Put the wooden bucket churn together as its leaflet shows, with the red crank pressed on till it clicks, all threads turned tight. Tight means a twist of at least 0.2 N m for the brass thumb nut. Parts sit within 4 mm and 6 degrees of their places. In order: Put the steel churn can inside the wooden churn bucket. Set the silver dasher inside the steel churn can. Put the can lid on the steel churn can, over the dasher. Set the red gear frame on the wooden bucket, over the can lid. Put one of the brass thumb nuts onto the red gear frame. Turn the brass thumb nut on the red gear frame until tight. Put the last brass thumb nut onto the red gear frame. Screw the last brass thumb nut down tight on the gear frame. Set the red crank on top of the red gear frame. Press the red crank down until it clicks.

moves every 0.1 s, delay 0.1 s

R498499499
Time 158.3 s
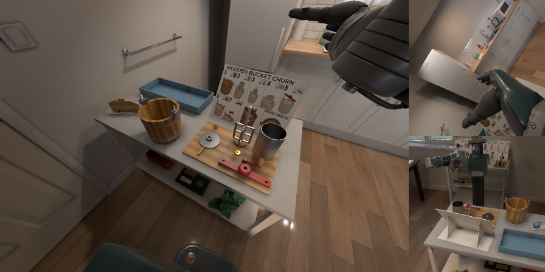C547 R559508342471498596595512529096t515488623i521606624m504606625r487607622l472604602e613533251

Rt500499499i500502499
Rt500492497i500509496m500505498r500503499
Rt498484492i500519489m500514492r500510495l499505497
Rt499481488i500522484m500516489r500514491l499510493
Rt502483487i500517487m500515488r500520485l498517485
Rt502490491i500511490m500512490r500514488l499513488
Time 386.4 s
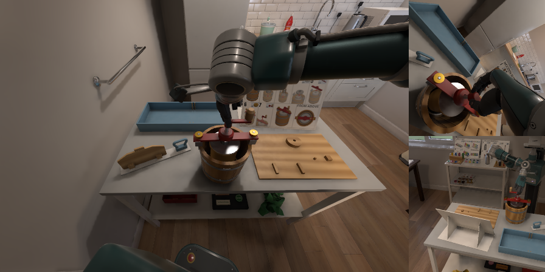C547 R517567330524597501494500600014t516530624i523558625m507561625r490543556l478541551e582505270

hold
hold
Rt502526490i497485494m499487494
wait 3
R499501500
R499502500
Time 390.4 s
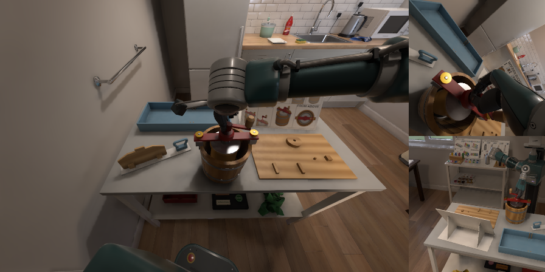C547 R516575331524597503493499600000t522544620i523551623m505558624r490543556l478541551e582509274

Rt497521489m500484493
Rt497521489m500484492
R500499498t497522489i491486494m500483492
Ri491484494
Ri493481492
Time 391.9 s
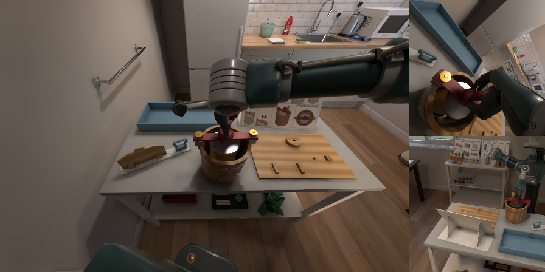C547 R516575331524597503493499600039t515520624i524573627m506574625r490541562l478540556e582509274

R498500500t501504500m500498500r500500502
Ri500500499r500500502l500500502
Rt501502501i500499499r500500502
hold
Rr500499501
Rt500501500
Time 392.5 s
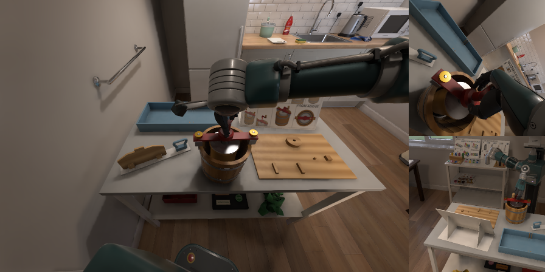C547 R516575331524597503494499600039t515520625i524574625m506574625r490540566l478539559e582509274

R499497500
R499488500
R498480499
R498479499
R498483499
R499491500
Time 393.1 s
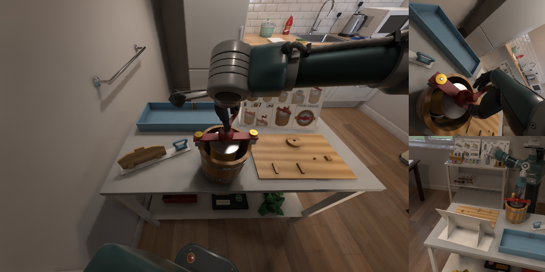C547 R516568331524597503494499600039t515520624i524574625m506574625r490540566l478539559e582506272

hold
hold
hold
hold
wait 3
R499500499499500505500t500503500i500497500m500497500
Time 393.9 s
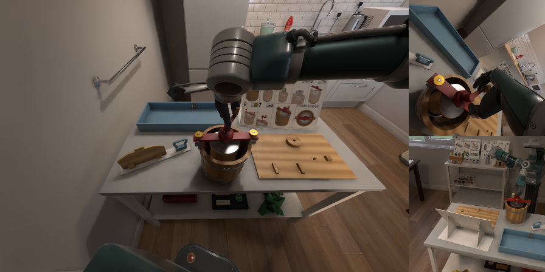C547 R516566331524597503494499600039t515520624i524574625m506574625r490540566l478539559e582506272

R500500499499500511500t500505500i500495500m500495500
R502500500499500513500t500505500m500495500
R502500500499500513500t500505500i500495500m500495500e519511492
R501500498499500510500t500504500i500495500m500495500
R502500496499500507500t500504500i500495500m500495500
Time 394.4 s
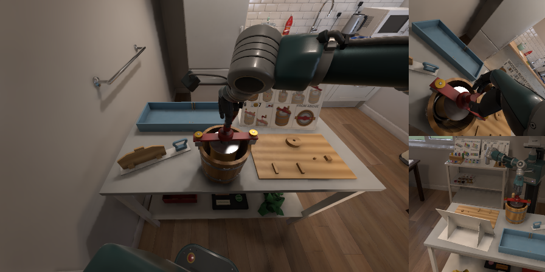C547 R517567331504600501494500600025t515527624i524567625m506567625r490540566l478539559e591512268

R501500496t500504500i500495500m500495500
Rt500504500i500495500m500495500
R499499500500500500500t500504500i500495500m500495500
R499499500t500505500i500495500m500495500
Rt500505500i500495500m500495500
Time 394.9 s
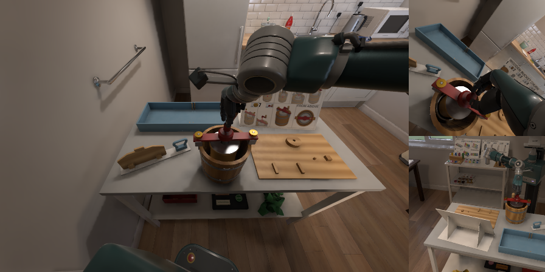C547 R517566330500600500494500600011t515533625i524559625m506559625r490540566l478539559e593513267

Rt500505500
Rt500502499i499498499m500498499
Rt500510497i499494498m500495498r500500498l501500499
Rt500502500i500499500m500499500r500500501l501500500
Rt500508498i499497499m500496499r500500499l501500499
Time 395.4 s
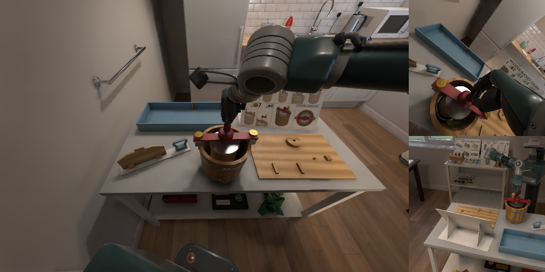C547 R517566330500600500494500600000t516540623i523553624m506554624r490540565l479539559e593513267

Rt501512495i499495498m499494497r500500497l500500497
Rt500497501i500502501m500502501r500500501l500500501
Rr500500502
Rr500500502l500500502
Rl500500501
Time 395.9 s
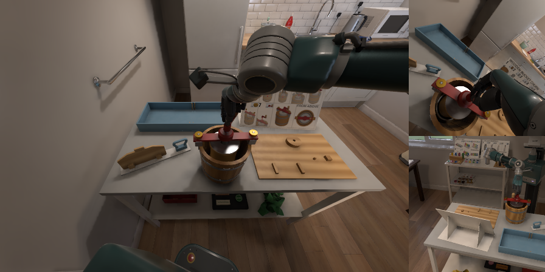C547 R517566330500600500494500600001t515539624i523555626m506555625r490540566l479539559e593513267

R498502499
R498505499
R499506499
R499506500
R499506499m500501500
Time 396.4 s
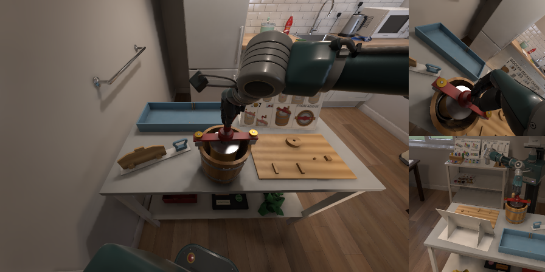C547 R517568330500600500494500600001t515538624i523555626m506554624r490540566l479539560e593514268

R498508499
R499510499m500503502
R499511499m500504503
R499513498t500501500m501505504
R499516498m501506504
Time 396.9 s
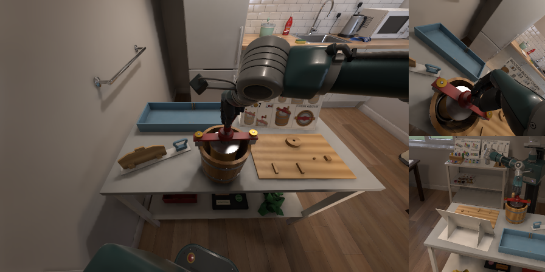C547 R517569331500600502493498600001t515538624i523555626m506552623r490540566l479539560e593514269

R499517498m501506505
R499500500500500500500m501507506
R499500500499500500500t499501500m501508506
Rm501508505
hold
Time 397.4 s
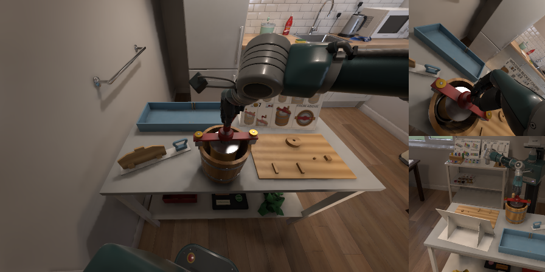C547 R517568331501600502493498600001t515538624i523555626m506553625r490540566l479539560e593514268

hold
Rt501500500m500508503
R499503498498500500500t501498500i500502500m500510503
R499502498t500492500i500508500m500517502
R499500499t500487500i500513500m500523501
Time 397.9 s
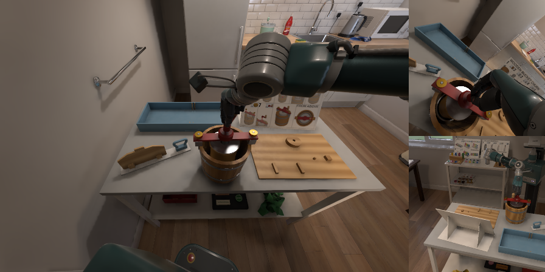C547 R517568330501600500494500600006t515536624i523557626m506557625r490540566l479539560e593514268

Rt500483500i500517500m500530500
R499500499t500482500i500518500m500526498
Rt500482500i500518500m500512499
R499496499t500481500i500517500m500507500
R499483499t500483500i500515500m500506501
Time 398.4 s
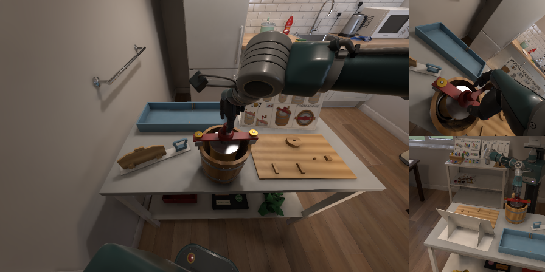C547 R517568330500600500493500600062t515510625i524585626m506590625r490540566l479539560e593514268

R499469498501500500500m500505500
R500458490505500501500e504485482
R502455480509500502500e509484473
R505461467511500502500e516488466
R507473458510500502500e519494464
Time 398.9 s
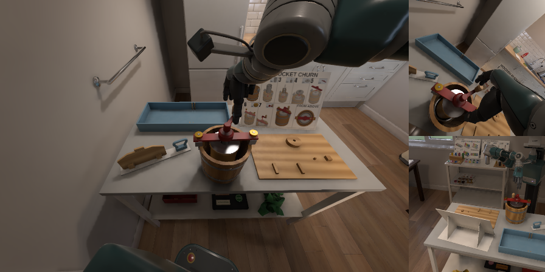C547 R519548322498599511494489599080t515499625i524594626m506595625r490540566l479539560e597507256

R507484457509500502500e519498465
R506491462508500501500
R504494469506500501500
R502496476504500501500
R501498486
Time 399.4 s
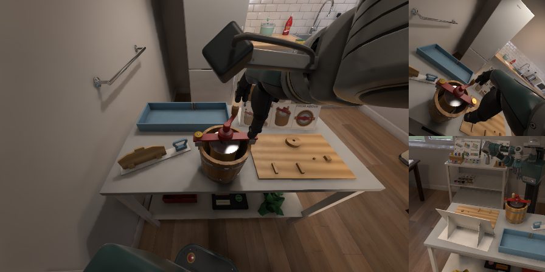C547 R522542305495597525494474597080t515499625i524594626m506595625r490540566l479539560e604507242

hold
R498500499
hold
hold
hold
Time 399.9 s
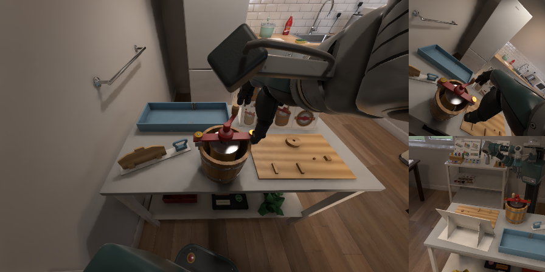C547 R522542303495597525494475597080t515499625i524594626m506595625r490540566l479539560e605507241

hold
hold
hold
hold
hold
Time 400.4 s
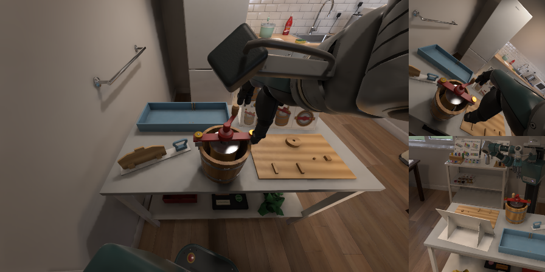C547 R522542303495597525494475597080t515499625i524594626m506595625r490540566l479539560e605507241

done
